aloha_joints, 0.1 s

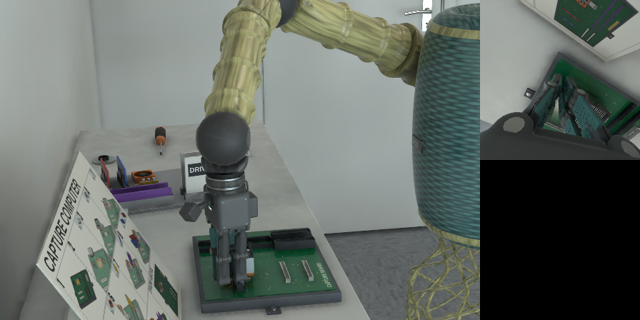R joints 117 -17 62 73 -51 -67 61, 661 388 58, 0 1 -100, 22 -97 -1, 7. Torso joints 520. Camera 766 1522 626, -11 -94 -31, -99 12 -3
[2.038, -0.290, 1.075, 1.268, -0.894, -1.169, 1.072, 0.07, 0.520]

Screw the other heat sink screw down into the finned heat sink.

[2.066, -0.306, 1.035, 1.268, -0.848, -1.149, 1.278, 0.00, 0.519]
